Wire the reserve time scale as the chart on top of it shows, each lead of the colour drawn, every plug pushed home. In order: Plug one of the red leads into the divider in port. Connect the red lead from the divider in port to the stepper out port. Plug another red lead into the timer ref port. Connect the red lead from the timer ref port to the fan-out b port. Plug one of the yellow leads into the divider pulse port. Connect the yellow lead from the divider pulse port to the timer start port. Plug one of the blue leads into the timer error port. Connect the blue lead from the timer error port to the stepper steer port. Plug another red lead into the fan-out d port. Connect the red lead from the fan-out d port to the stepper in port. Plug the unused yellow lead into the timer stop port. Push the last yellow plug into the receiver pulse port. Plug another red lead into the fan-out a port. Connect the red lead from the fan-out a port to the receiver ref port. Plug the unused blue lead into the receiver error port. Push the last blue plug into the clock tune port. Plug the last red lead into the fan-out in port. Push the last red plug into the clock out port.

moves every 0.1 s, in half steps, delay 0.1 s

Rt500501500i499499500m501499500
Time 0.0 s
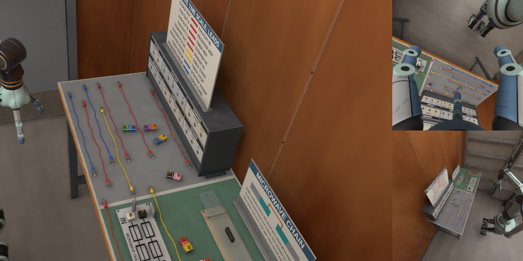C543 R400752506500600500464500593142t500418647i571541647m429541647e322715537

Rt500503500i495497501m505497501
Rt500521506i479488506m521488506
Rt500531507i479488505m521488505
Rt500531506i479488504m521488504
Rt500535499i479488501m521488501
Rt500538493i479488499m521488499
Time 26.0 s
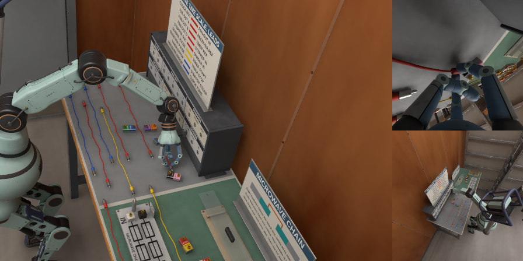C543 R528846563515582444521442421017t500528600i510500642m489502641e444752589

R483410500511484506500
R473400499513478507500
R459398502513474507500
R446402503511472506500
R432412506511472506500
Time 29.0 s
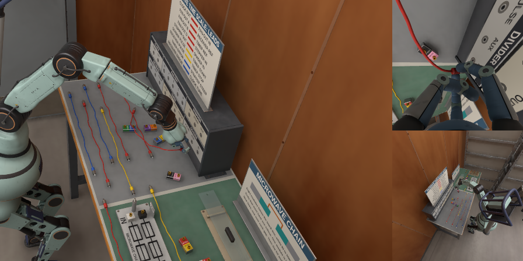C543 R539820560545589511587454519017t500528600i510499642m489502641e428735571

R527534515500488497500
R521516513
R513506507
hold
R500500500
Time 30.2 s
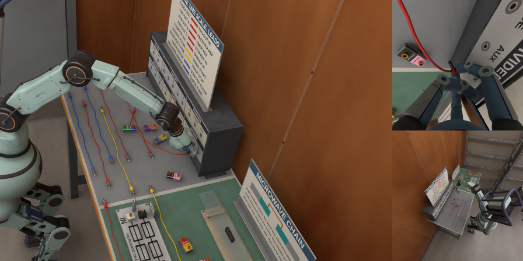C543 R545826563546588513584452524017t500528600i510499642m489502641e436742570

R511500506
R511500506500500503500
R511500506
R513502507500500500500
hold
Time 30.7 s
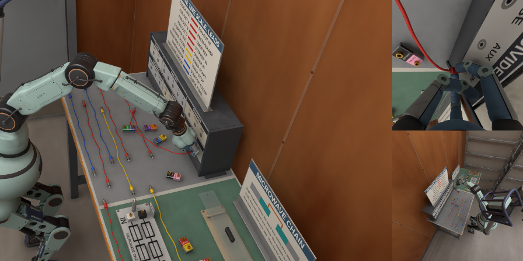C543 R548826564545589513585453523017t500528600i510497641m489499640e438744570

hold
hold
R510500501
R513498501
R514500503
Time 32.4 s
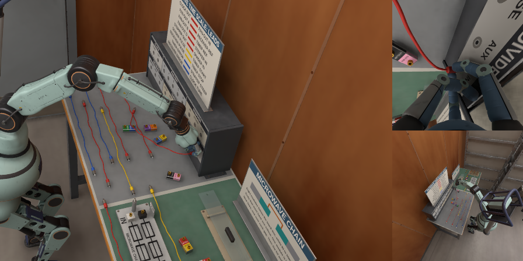C543 R551826566545588513585453523019t500527600i510491639m488494638e441747571

R503500503t500498497
R493502499
R487502496
R486502494
hold
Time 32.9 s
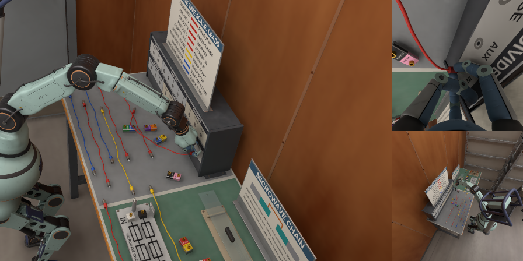C543 R550826565545588513585453523015t500524595i510496641m489498640e440745571

hold
hold
hold
Rt500503503i509505500m492505499
Ri508505499
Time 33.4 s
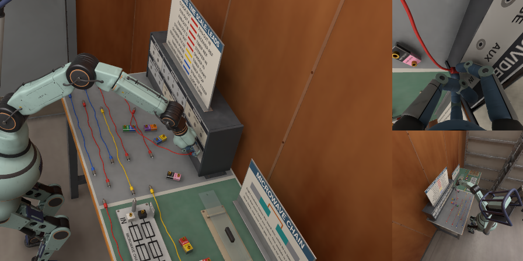C543 R549826565545588513585453523014t500524596i510499642m489501641e439745571

Ri509505498m491504498
R499500499t500501502i511508502m489507502
Rt500501502i504506505m496505505
Rt500501502i499504504m503503504
Rt500501502i496502503m505500503
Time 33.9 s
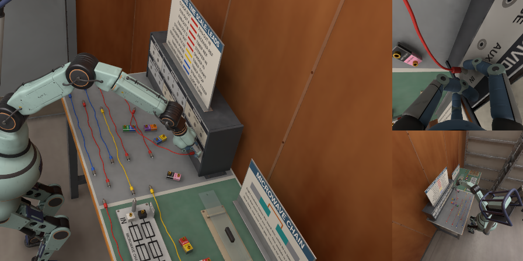C543 R548826565545588513585453523034t500527600i522509644m478510643e439744570

Rt500501502i496502502m503500502
Ri498501502
Ri499502502
Rm500500501
hold
R500498500i500502500
R494486497i500502499
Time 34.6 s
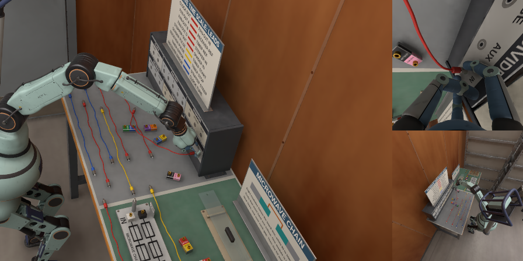C543 R548826565545588513585453523031t500529602i518510647m481510646e439744570

R482474493i500502498
R459470490499494501500i501500499
R439474496499488501500
R432488523500480503500i500499501
R430504554500472506500
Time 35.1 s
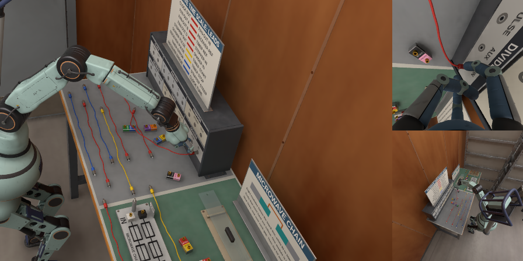C543 R538820564544588515583453529032t500529602i519511646m481510646e432737571

R431512573501468504500
R436512577503466503500m501501500
R438514580503464503500
R440516581503464503500
R441516580504464501500
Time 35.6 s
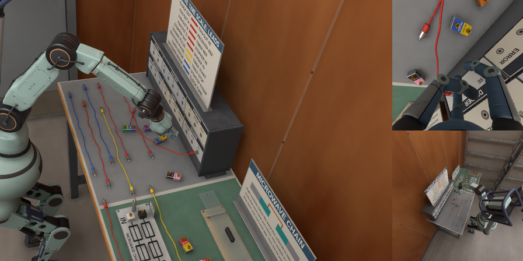C543 R520823585536589528572454553031t500529602i518511647m482511646e422729576

R443514578504464499500
R444514580504464499500
R444514580504464499500
R447516577504466499500
R447518577506466497500
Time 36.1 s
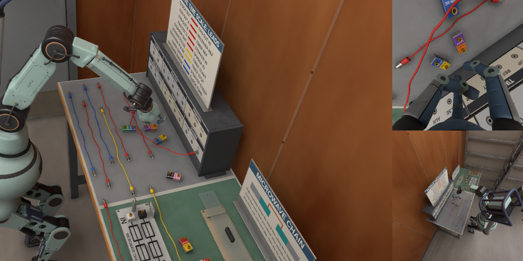C543 R505828607525587541550452572031t500529602i518511647m482511646e416726580

R447518577507464496500
R447520577507464496500
R448524575506466497500
R448526575507466499500
R450532571508466497500
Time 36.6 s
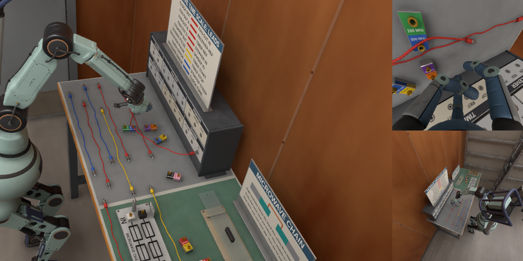C543 R490833629513585552522447581031t500529602i518511647m482511646e415726585

R457536564508468497500
R468536544504478499500
R480534526503488500500
R490522513
hold
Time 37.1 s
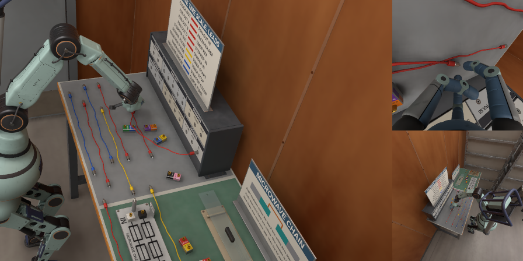C543 R481843642503582557504443582031t500529602i518511647m482511646e419730590

hold
hold
R504514496500504500500
R508526491500508500500
R507528493500508500500
R504524496500506500500
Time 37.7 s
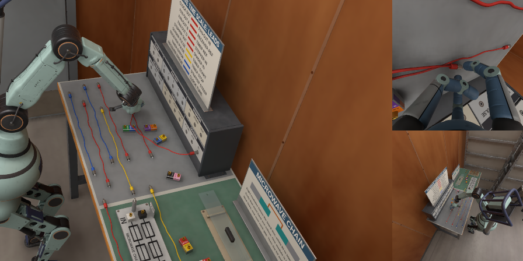C543 R482846641505582557507442581031t500529603i518511647m482511646e421731590

R503520497
R501514499500502500500
R500506500
hold
hold
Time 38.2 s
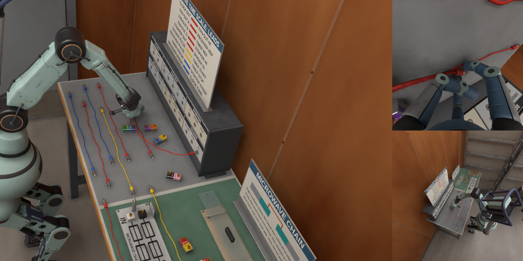C543 R482850640506582557509442581031t500529602i518511647m482511646e424733591

hold
R500500500
R500496500
hold
hold
hold
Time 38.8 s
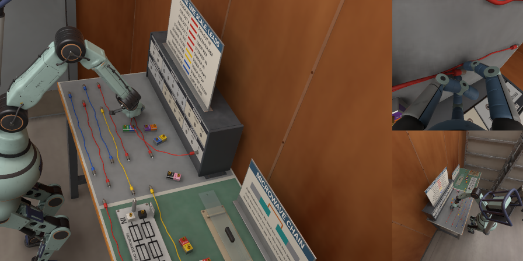C543 R482849640506582557509442581031t500529602i518511647m482511646e423733591

Ri492495500m508495501
Ri482490490m517489490
Ri482490490m517489490
Ri483489489m518490489
Ri482492488m520496488
Ri481494488m521499488
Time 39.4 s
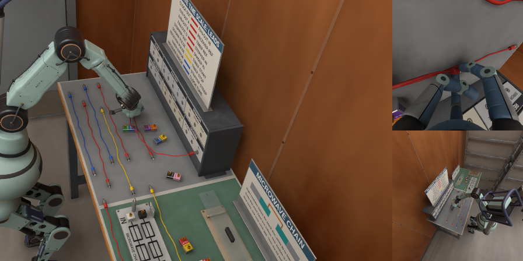C543 R482849640506582557509442581019t500529603i512504644m489500643e423733591

Rm520500489
hold
hold
Ri503503498m493507499
Ri508506499
Ri508506499m493507499
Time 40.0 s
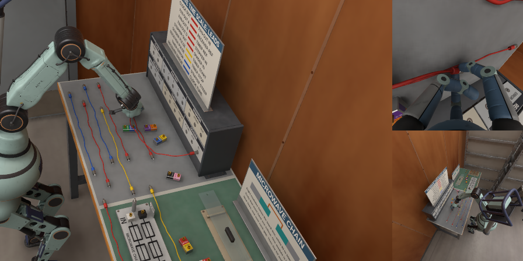C543 R482849640507582557509442581020t500529602i513504643m488501642e423733591

Ri510506500m491505499
Rt500500498i503503502m495504502
Rt500499498i499501503m499502504
Ri496499503m503500503
Ri497499502m503500503
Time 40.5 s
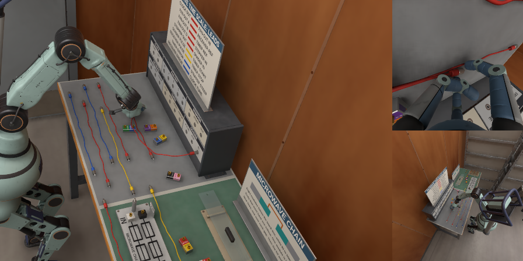C543 R482849640506582557509442581035t500528601i522511644m479510643e423733591

Rt500500501
Ri499500501
Rt500501502
hold
hold
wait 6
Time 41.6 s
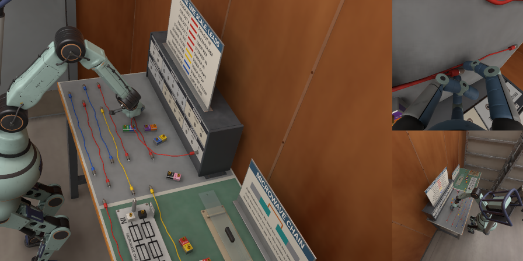C543 R482849640506582557509442581031t500529603i519510647m481510646e423733591

hold
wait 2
R500486500
R500470500
R500466500
R500470500
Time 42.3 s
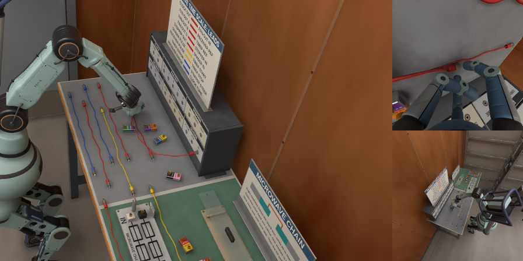C543 R482845640507582557509442581031t500529603i519510647m481510646e421731590

R500480500
hold
hold
hold
R501512490492498500500
R501522479486494500500
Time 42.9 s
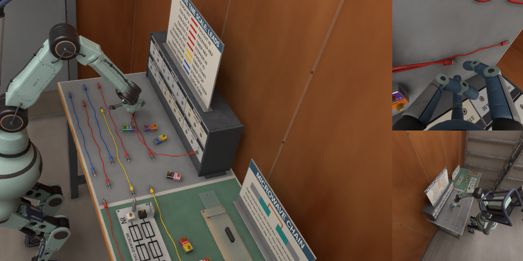C543 R482842640506582557509442581031t500529603i519510647m481510646e419729589

R500526480486494500500
R501524487489496500500
R500518494493498501500
R500514497
R499508499
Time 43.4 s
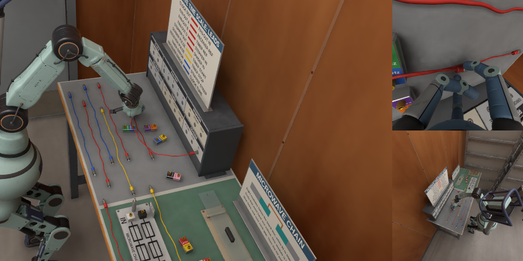C543 R482848636504587549506451587031t500529603i519510647m481510646e422731590

hold
hold
R500500500
hold
R500500497
R499498496
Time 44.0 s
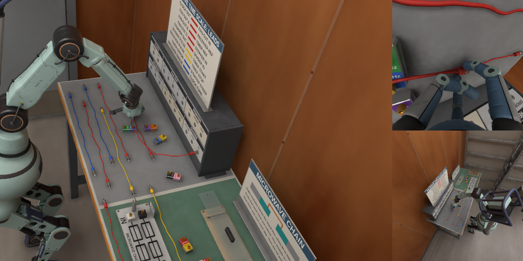C543 R482849636504587548506452587031t500529603i519510647m481510646e422732591

hold
hold
hold
Ri492496500m509496501
Ri482490490m518490490
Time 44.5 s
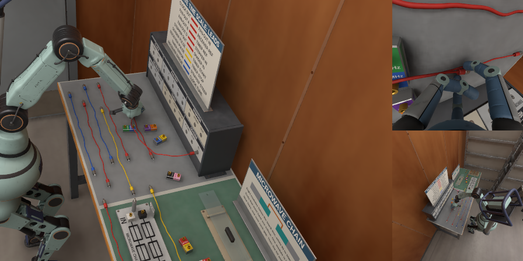C543 R482849635504587548507452587031t500529603i519510647m481510646e422731590

Ri482490490m518490490
Ri482491489m518491489
Ri481495488m519495488
Ri480497488m521498488
Rt500500499i480499488
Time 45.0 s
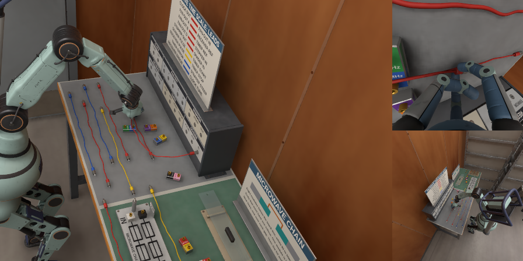C543 R482849635504587548506451587019t500529603i512501643m489501643e422731590

Ri480499489
hold
hold
R500490500
R501476499
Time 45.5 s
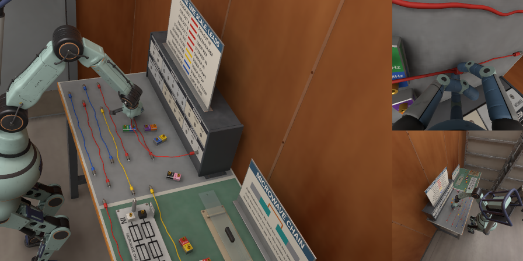C543 R482848635504587548507451587018t500529602i512501643m489501643e422731590

R504458493501506499500
R508446486501512496500
R517432469503518494500
R528422454503526494500
R536426440501530496500
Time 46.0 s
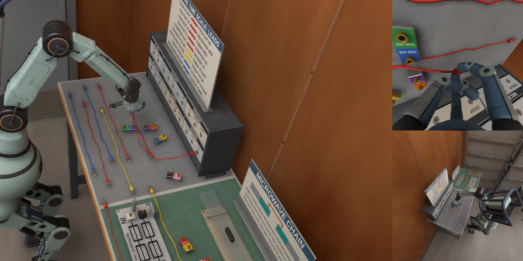C543 R485834630512586549514450585018t500529602i512501643m489501643e414726587

R542436432500532497500
R546444427500532497500
R547450423501532499500
R550458420501534499500
R553460417501534499500
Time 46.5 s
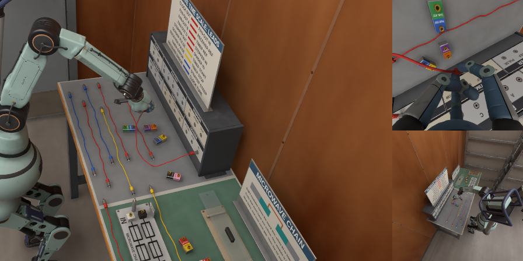C543 R497818611528585544538448577018t500529602i512501643m489501643e405721581

R553464417500534500500
R552468416500534500500
R553470417501534499500
R553470417501532499500
R554470416501532499500
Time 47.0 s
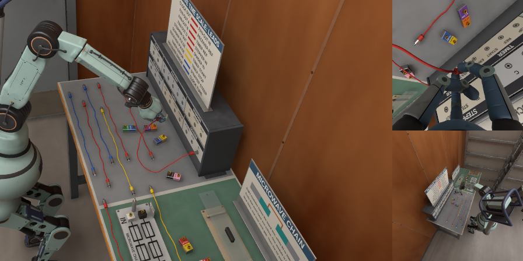C543 R512808587541585535560447560018t500529602i512501643m489501643e407721577

R556472420501530499500
R559474420501530499500
R562476423503528497500
R567486434503526497500
R570498451503520497500
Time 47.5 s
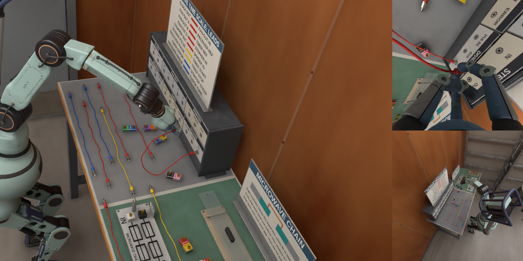C543 R528801565549583525573445540018t500529602i512501643m489501643e415725572

R562508482504512499500
R547514507
R534510517501502499500
R524504513
R511502506
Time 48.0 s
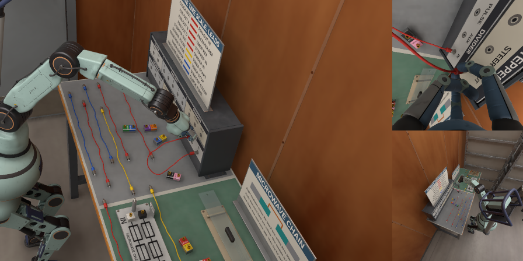C543 R541803563551583523576444533018t500529602i512501643m489501643e426733569

R504500501
hold
hold
hold
hold
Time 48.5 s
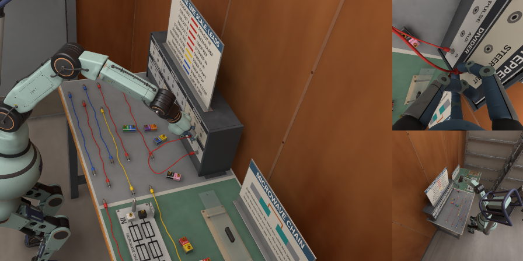C543 R543803563552583523576444533018t500529602i512501643m489501643e428734569

hold
hold
hold
hold
R504500504501500496500
R509500506501500493500
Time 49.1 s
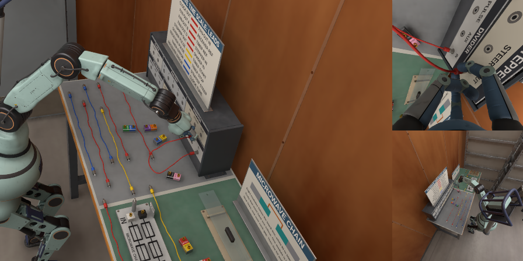C543 R543803563552583523576444533018t500529602i512501643m489501643e428734569

R510500507
R513500507
R513500507
R511500506
R516500507
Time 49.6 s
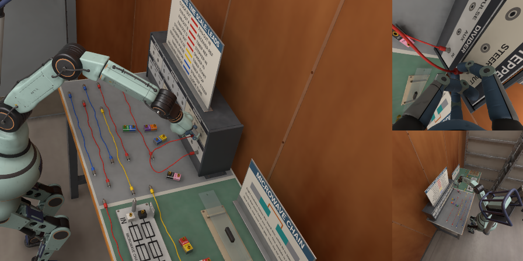C543 R545803565554581523574441533018t500529602i512501643m489501642e429735569

R518500507
R516502507
hold
hold
hold
